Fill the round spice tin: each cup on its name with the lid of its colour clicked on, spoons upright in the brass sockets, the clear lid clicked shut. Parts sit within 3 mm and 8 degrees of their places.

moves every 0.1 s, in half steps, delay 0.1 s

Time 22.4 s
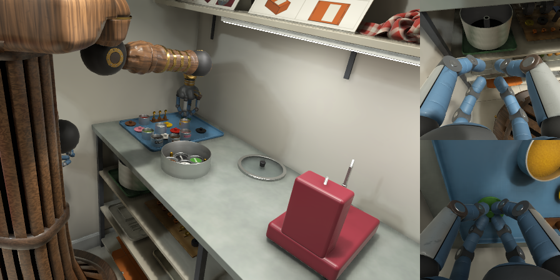C525 R483661671500600500401500516012t500484679i516500680m500517680r484500679e493566570 L359684562574549546567440456029t500525678i524500678m500476678r476500678e390618478

Rt500512493i482500489m500482489r517500489
Ri483500490m500483490
Rr516500491
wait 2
R498496498
R498480498
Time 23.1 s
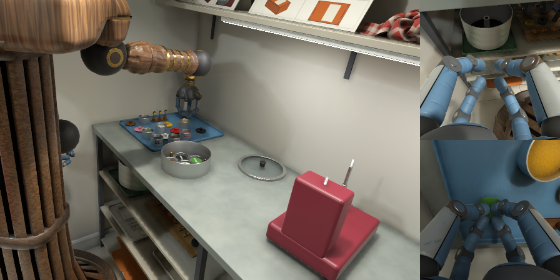C525 R483662671500600500401500516010t500486678i515500678m500515678r485500678e493566570 L359684562574549546567440456029t500525678i524500678m500476678r476500678e390618478

R498460498
R498442496e506468500
R496432494e508460499
R489436483
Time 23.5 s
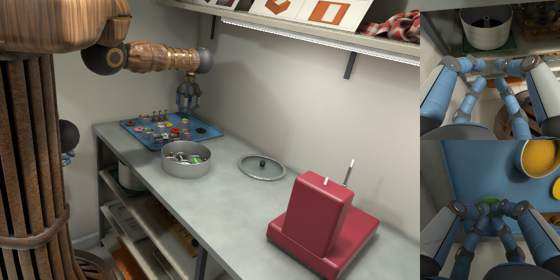C525 R483654671500600500401500516010t500486678i515500678m500515678r485500678e495561569 L359684562574549545567440456029t500525678i524500678m500476678r476500678e390617478

R479450466500500500500
R467464445
R456474425e547480456
R449486414e544482454
